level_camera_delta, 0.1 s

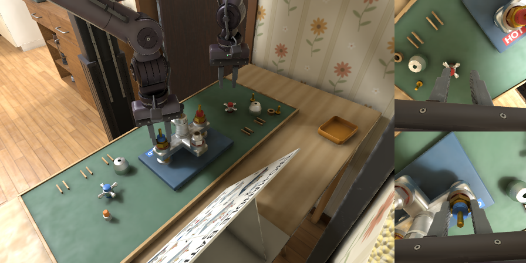R -115 468 506, 0 100 0, -96 0 -28, 29. L 81 420 702, 0 100 0, -100 0 0, 28. Base. Camera 580, -2 66 75, 100 4 0

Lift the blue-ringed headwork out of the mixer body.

R500501501500446500471 L500500500500500500500 B500500500
